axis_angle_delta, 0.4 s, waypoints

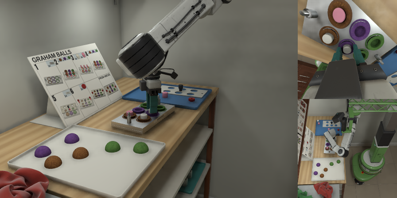R 554 -6 53, 0 0 -100, 64 -77 0, 37. Base. Camera 128 958 448, 39 -86 -32, -91 -41 -1

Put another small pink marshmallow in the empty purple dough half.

position: 1.0 -5.5 3.3; rotation: 0.94 0.09 0.33 0.1
base: 0.0 0.0 0.0
